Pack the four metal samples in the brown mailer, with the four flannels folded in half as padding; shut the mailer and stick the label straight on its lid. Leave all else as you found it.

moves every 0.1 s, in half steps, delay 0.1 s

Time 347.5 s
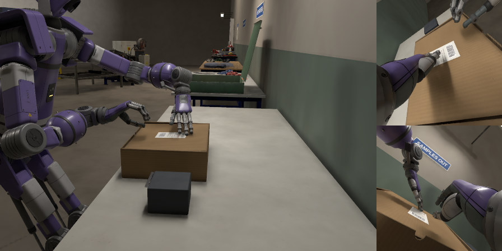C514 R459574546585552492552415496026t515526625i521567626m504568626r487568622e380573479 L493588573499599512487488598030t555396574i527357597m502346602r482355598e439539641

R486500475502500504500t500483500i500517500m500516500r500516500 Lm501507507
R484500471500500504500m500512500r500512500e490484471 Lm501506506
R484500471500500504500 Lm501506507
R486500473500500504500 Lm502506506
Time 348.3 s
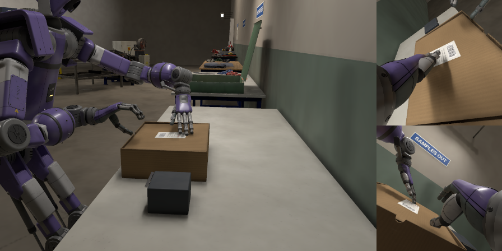C514 R452574534582557493557418495060t515510625i521584626m504584626r487585622e374567468 L493588573499599512486488598030t555396574i527357597m503346601r482355598e439538641

R486502471500500506500
R486506471500500504500
R486508471500500506500
R488512473500500506500e492476475 L498508502m502507508
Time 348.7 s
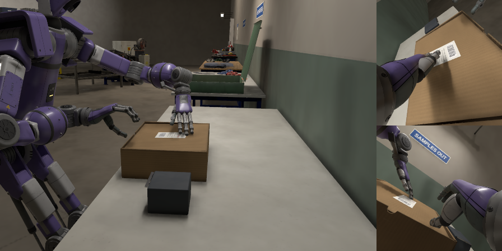C514 R449575528580560493560420495060t515510625i521584626m504584626r487585622e370563461 L493588573499599512486488598030t555396574i527357597m504346601r482355598e439539641

R490516475500500506500e494478476
R492520477501502508500e493482483
R492524479501502508500 L498510502
R497526482501500508500
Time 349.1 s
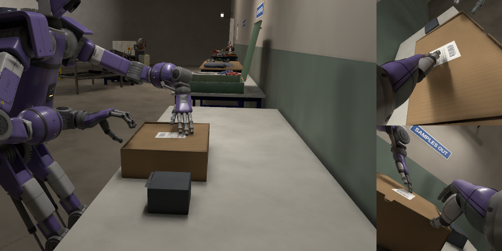C514 R446578522576565493564424494060t515510625i521584626m504584626r487585622e368558456 L493588573499599512486488598030t555396574i527357597m504346602r482355598e439539641

R499530486501500508500 L496510502
R499532488500500506500
R502532494500500504500
R504530498
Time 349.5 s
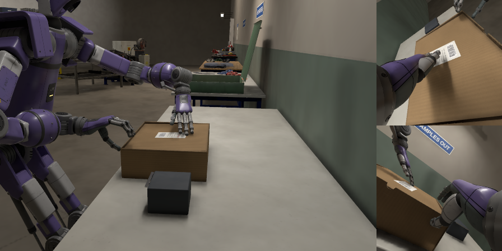C514 R446586520573568494568427493060t515510625i521584626m504584626r487585622e367556455 L493588573499599511486489598030t555396574i527357597m504346602r482355598e439539641

R506528498500500504500
R504524498
R504518498 Lm502508508
R502512500
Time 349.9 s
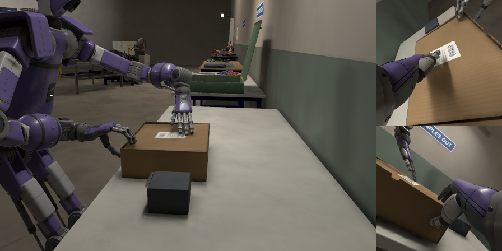C514 R446591519572570494569428493060t515510625i521584626m504584626r487585622e367557455 L493588573499599511486489598030t555396574i527357597m504346602r482355598e439539641

hold
hold
hold
R500504500
R500510500
